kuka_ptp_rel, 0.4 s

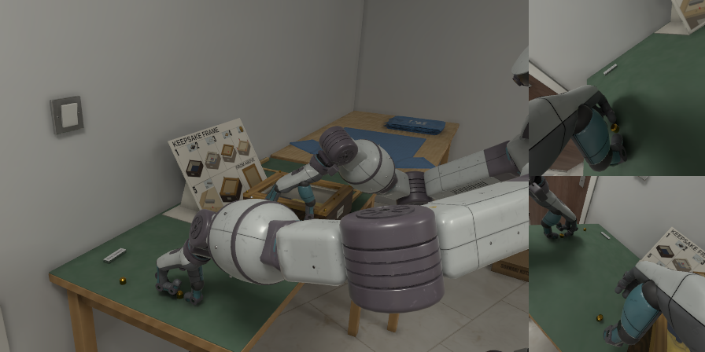R joints 84 14 -53 109 29 -97 45, 714 113 98, 0 1 -100, 95 31 0, 75, tips 21 11 153, 30 105 155, 5 106 154. L joints 123 66 -110 92 63 -40 45, 818 469 -1, 1 0 -100, -100 -5 -1, 14, tips 24 -34 133, 26 -83 135, 8 -54 93. Torso joints 371. Base. Camera 200 1128 637, 48 -81 -34, -85 -52 3

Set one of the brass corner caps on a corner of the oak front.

R: GRIP(75.1)
L: PTP_REL {A1 0.02, A2 0.01, A3 0.10, A4 -0.22, A5 0.31, A6 0.00, A7 -0.40}
L: GRIP(7.2)
L: SET_thumb({thumb_x -0.1, thumb_y -5.0, thumb_z -0.3})
L: SET_index({index_x 1.1, index_y 5.5, index_z -0.2})
